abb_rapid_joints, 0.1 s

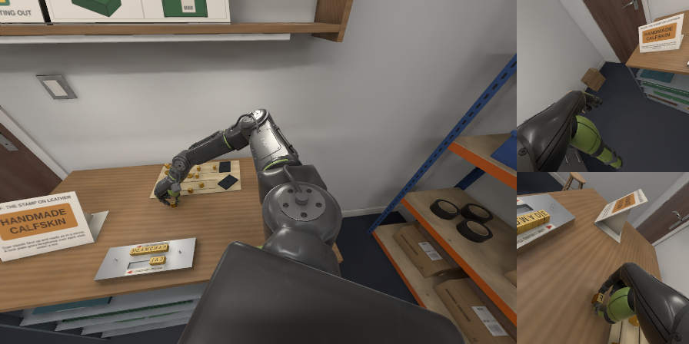R joints 85 63 -114 82 105 -26 -21, 534 -370 26, 0 -1 -100, 88 48 -1, 8, tips 15 29 124, 15 60 126, 7 43 74, -10 40 66, -21 39 59. L joints 98 85 -52 124 93 -99 39, 350 351 384, 0 0 -100, -100 0 0, 96, tips 15 12 123, 21 -106 124, 4 -106 125, -13 -107 122, -28 -104 102. Torso joints 423. Base. Head -70 42. Camera 50 -78 599, 25 -70 -67, -94 -34 0
T_ROB_R: MoveAbsJ [85.4,63.4,-114.0,81.8,105.5,-26.1,-20.5], vmax, fine, tool0;
T_ROB_R: g_MoveTo 7.5;
T_ROB_R: Set_thumb [15.2,29.3,124.3];
T_ROB_R: Set_index [15.5,60.3,126.0];
T_ROB_R: Set_middle [6.7,43.2,73.8];
T_ROB_R: Set_ring [-9.9,40.2,66.0];
T_ROB_R: Set_little [-21.0,39.4,59.4];
T_ROB_L: MoveAbsJ [98.5,84.6,-52.5,124.3,93.1,-99.0,39.1], vmax, fine, tool0;
T_ROB_L: g_MoveTo 96.0;
T_ROB_L: Set_thumb [15.1,12.0,123.1];
T_ROB_L: Set_index [21.1,-105.7,124.2];
T_ROB_L: Set_middle [4.0,-106.2,125.3];
T_ROB_L: Set_ring [-12.5,-106.9,121.5];
T_ROB_L: Set_little [-28.1,-104.4,102.2];
Set_torso [423.1];
Set_base [0.0,0.0,0.0];
Set_head [-70.0,42.3];

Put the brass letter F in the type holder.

T_ROB_R: g_MoveTo 0.0;
T_ROB_R: Set_thumb [15.2,30.3,124.3];
T_ROB_R: Set_index [16.5,57.3,125.0];
T_ROB_R: Set_middle [6.7,43.3,73.9];
T_ROB_R: Set_ring [-9.9,40.1,65.7];
T_ROB_R: Set_little [-21.4,39.4,58.7];
Set_base [-0.2,0.0,0.0];
